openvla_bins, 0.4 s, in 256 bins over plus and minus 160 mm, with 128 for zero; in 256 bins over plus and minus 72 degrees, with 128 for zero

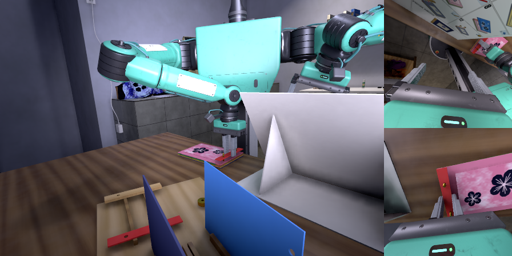R 140 89 783, 6 97 23, -71 -12 70, 21. L 344 -62 628, -6 77 64, -86 -36 35, 110. Base. Camera 312, -7 -97 -23

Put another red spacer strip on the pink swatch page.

129 135 129 128 128 128 74 128 128 128 128 128 128 255 128 128 128
